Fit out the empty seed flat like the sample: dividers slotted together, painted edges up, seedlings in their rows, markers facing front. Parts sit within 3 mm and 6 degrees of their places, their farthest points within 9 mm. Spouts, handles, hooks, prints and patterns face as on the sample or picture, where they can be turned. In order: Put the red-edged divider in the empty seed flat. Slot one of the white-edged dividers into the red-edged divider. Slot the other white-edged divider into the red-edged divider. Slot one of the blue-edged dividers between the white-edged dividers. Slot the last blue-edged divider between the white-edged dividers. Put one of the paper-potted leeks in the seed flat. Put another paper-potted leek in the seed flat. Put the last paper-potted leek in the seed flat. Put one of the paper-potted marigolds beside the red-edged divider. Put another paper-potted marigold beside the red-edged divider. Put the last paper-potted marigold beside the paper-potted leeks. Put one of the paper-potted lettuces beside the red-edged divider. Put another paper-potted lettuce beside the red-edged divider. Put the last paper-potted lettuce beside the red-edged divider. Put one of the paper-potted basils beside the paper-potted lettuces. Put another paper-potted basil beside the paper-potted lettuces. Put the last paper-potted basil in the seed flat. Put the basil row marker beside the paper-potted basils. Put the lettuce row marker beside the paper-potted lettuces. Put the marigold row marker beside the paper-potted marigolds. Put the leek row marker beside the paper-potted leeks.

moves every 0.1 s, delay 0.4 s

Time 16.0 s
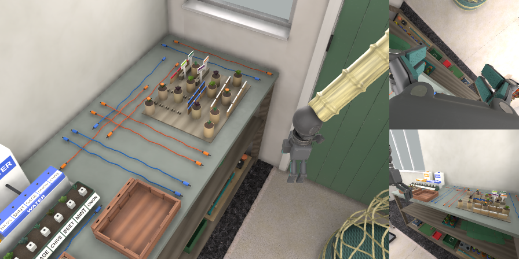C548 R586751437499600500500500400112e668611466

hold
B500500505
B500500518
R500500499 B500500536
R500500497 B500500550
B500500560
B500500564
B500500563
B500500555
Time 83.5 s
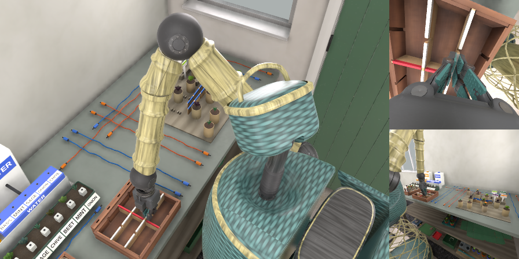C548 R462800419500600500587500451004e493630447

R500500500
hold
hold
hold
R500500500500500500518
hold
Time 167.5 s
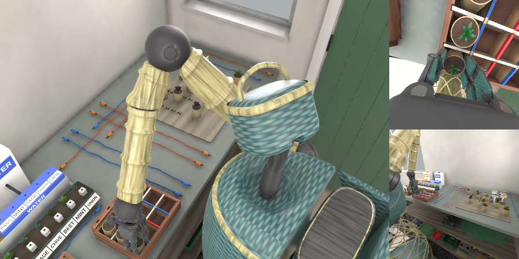C548 R454795389500600500549500587048e486635443

hold
R500497500
R500493500
R500488500
R500482500
R500474502
R500468506
R499471522500501500500
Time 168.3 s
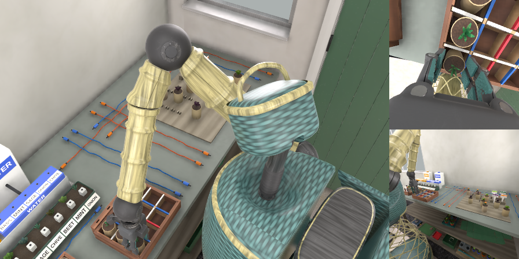C548 R454793389500600500549500587049e488634445

R499480540
R500489549500502499500
R500494553500503499500
R499497553500503500500
R499499553501504500500
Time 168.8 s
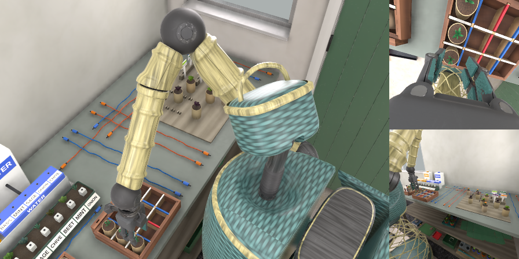C548 R454779395499600500550500587049e499628460

R500500554501504500500
R499500554501503500500
R499500553501503500500
R500500552501504500500e525509533
R500500553501504500500e526511533
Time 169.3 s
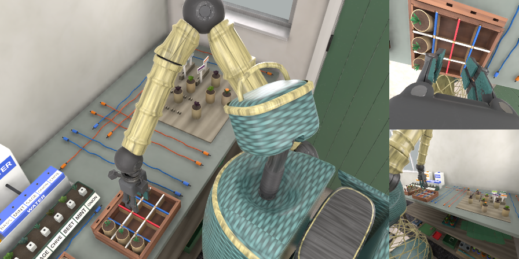C548 R453776424500600500554500584049e513630483

R499500554501503500500e525510528
R499500554501503500500
R499500553501504500500
R499500553501504500500
R498500553501503500500
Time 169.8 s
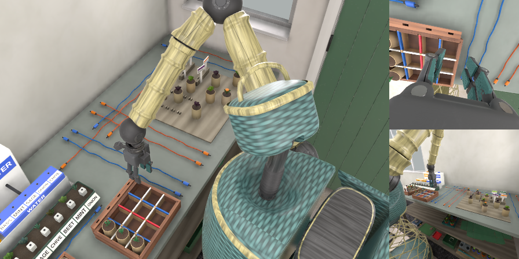C548 R452776454500600500560500580049e527636502

R499500553501503500500
R499500553501503500500
R499500553501504500500
R499500552500504500500e517515518
R499500552501503500500e516516518
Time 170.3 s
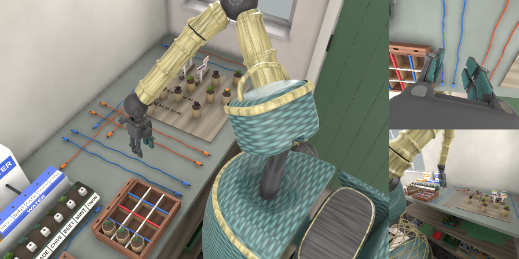C548 R451776484500600500565500576049e539642514

R499500554501503500500
R499500553501504500500
R498499552501504500500
R499500553501503500500
R499500553501503500500
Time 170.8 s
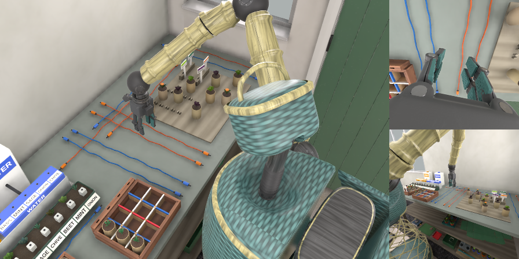C548 R451777514500600500570500572049e549651525

R499500551501503500500
R499500546501502500500e503516510
R499499539
R499499530500501500500
R499499520
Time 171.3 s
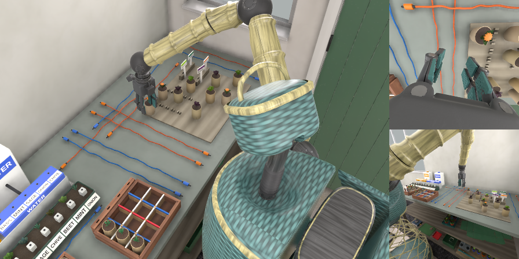C548 R450776543500600500574500567049e552659531

R499500511
R500500505
R500499502
hold
hold
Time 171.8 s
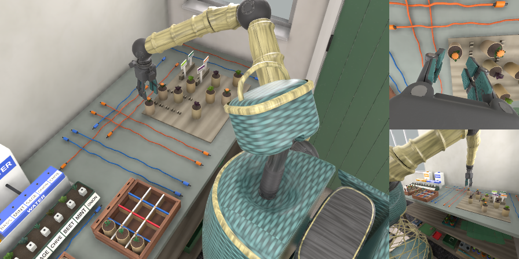C548 R449776561500600499576500566049e552665534

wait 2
R499502499501500500517
R498506498
R498512497
R498517497500499501500
R499523498
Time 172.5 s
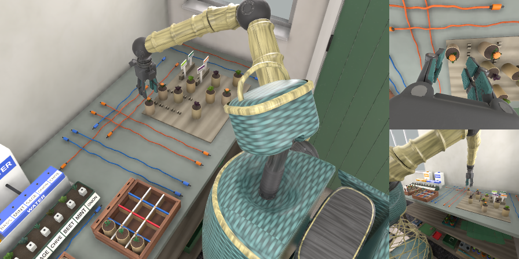C548 R449776562500600500576500566049e552664534

R500527498
R500526499
R500520499
R500513499
R500507500
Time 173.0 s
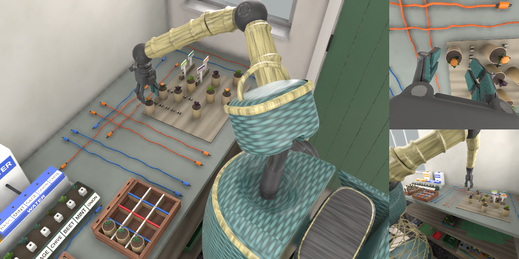C548 R448786561500600500575500566066e549669535

R500503500
hold
hold
hold
hold
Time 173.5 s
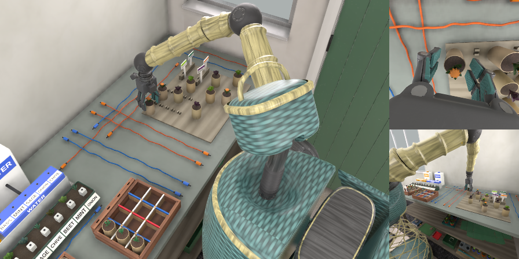C548 R448795561500600500575500566066e546672536

R500500500500500500476
hold
hold
hold
hold
hold
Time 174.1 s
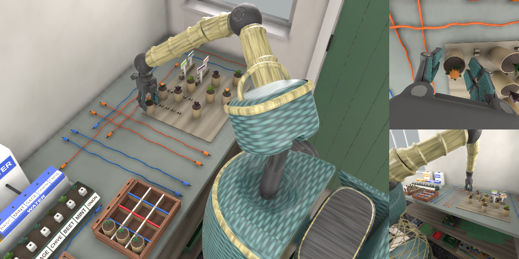C548 R448795561500600500575500566044e546672536

R500495499
R500490499e505498500
R500481499
R500473498
R498463492
R497458483500499500500
R496460472500497500500
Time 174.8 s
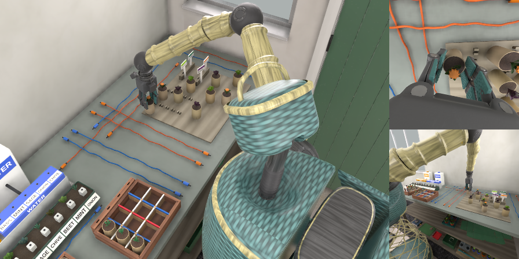C548 R449791561500600500575500566044e548671536

R495466462500496499500e505478489
R494475453500496499500
R493485449500496500500
R493492446499496500500
R493496446499496500500
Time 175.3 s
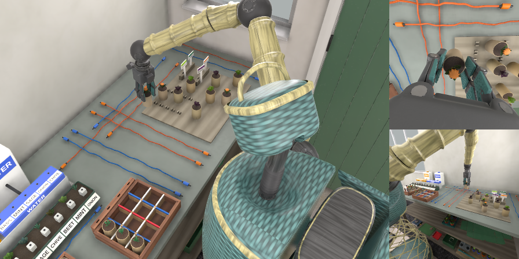C548 R447770549499600501572500569044e553658531

R494499446499496499500
R494500445499496499500e485489487
R493500445500496500500e484490487
R493499445500496500500
R494499445499496500500
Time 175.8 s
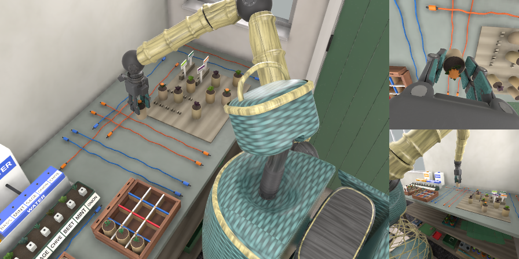C548 R444766520500600501567500574044e548648523

R493499446499496500500
R493500447499496500500
R493500446499496500500
R494499446499496500500
R494499446499496500500e477493480
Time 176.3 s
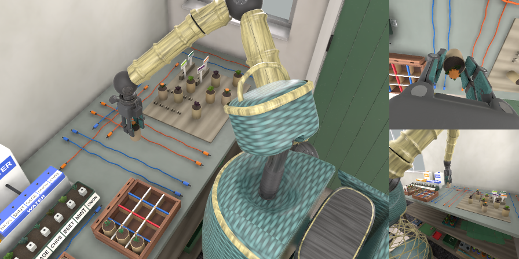C548 R441766490500600501561499579044e538641513

R494500446499496500500e476494479
R493500446500496500500e475494477
R493500445500496500500e474494475
R493501446499496500500e474495473
R493504447499497500500e473496472
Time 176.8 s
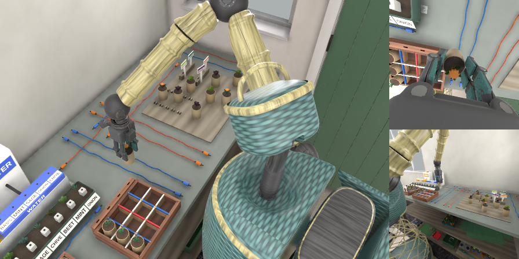C548 R438766460500600500555500584044e525636501

R494508449499498500500
R494515454
R495521460
R497525474
R498525486
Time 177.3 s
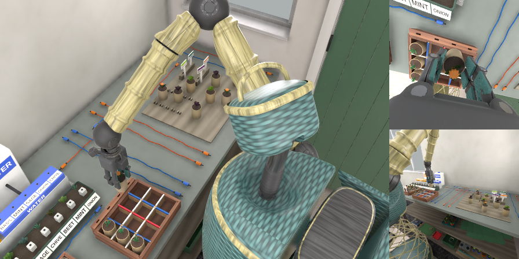C548 R435768430500600500550499587044e509633484

R499518495
R500510499
R500504500
R500502500
hold
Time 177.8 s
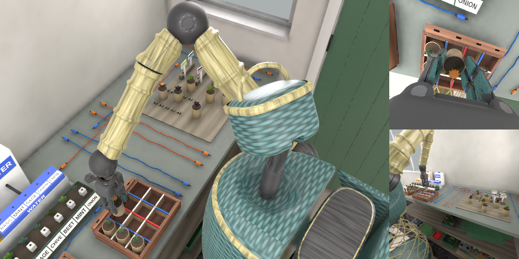C548 R434780417501600500549500587044e497637473

hold
hold
R501502500
R501506500
R500512500
R500517500500499500500
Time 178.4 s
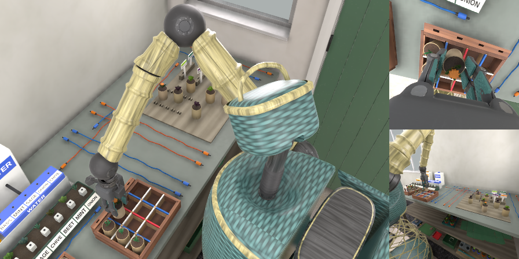C548 R434782417500600500549500587044e496638473

R500520500
R500520500
R500516500
R501511500
R501506499
